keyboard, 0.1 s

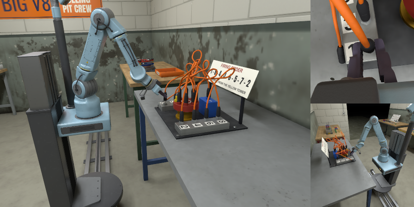R 39 348 1146, 71 68 17, 23 0 -97, 18. Base. Camera 1297, -1 33 94, 100 3 0

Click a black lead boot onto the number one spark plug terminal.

> f5 s1 x18
